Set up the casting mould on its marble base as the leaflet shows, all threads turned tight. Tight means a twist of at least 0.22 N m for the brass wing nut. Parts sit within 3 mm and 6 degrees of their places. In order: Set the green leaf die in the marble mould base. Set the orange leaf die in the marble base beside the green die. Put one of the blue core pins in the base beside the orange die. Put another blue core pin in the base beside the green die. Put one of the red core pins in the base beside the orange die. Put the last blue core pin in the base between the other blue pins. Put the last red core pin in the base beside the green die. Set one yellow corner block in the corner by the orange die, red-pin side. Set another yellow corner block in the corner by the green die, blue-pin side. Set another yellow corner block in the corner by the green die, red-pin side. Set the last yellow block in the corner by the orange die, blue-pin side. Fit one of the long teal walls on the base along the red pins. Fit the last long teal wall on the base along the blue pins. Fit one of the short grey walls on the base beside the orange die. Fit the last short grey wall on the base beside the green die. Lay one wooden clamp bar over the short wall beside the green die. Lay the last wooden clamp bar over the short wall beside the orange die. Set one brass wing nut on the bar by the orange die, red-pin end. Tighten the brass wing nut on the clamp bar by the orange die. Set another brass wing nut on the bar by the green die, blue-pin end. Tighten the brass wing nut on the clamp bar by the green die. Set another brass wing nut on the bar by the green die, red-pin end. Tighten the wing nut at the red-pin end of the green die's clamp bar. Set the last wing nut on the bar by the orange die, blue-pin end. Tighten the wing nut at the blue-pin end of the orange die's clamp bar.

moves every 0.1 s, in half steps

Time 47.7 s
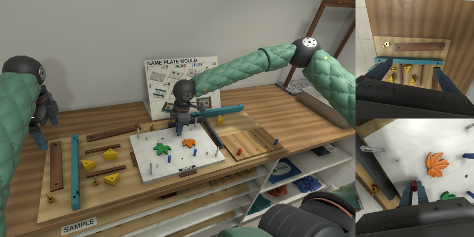C537 R519655420499600499521500402013e638560446 L411623369500600500480500598110e447601252

hold
hold
hold
hold
R507478498
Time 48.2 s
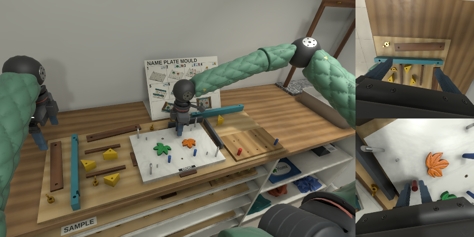C537 R519654420499600499521500402023e638560446 L411623369500600500480500598110e447601252

R513458497500500500503
R536440497
R559434497
R581442499e564464509
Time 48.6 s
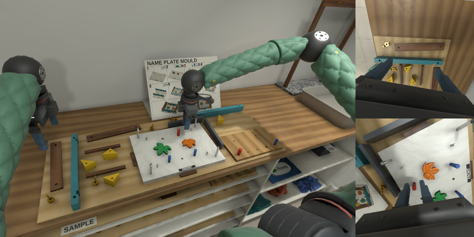C537 R528642419499600500521500402026e646554446 L411623369500600501480499598110e447601252

R598456497
R604474497
R607484495
R609492496e584490512
